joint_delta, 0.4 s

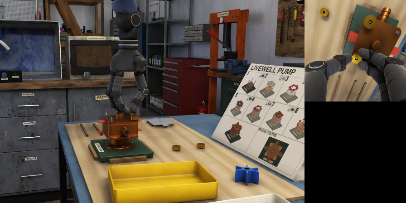R joints 121 12 -117 119 -59 17 9, 600 57 136, 0 0 -100, -100 -8 0, 12, tips 0 -18 176, 15 16 177, -15 17 177. Torso joints 656. Base. Camera 152 -927 331, 47 87 -16, 88 -47 1

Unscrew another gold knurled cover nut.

R530483467504544510072488t500507497i500497499m500496498 B500500500
